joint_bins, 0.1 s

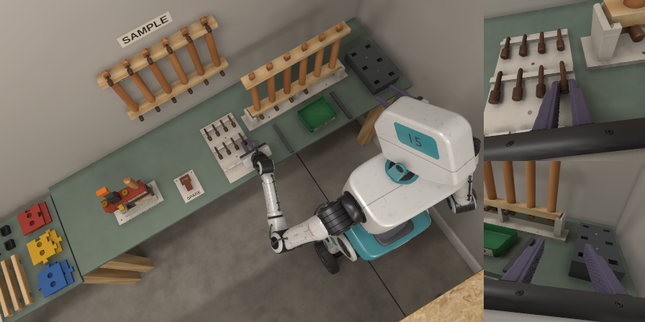R joints -34 2 23 137 55 -39 -41, 421 -297 134, 95 17 -26, 17 -98 0, 70. L joints 6 34 -13 105 16 -54 25, 579 327 28, 77 2 -64, 2 -100 -1, 16. Torso joints 387. Base. Camera -54 480 1631, 33 -6 -94, -48 -87 -12

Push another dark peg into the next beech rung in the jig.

128 128 128 128 128 128 128 139 124 131 131 143 128 118 132 0 128 128 128 128
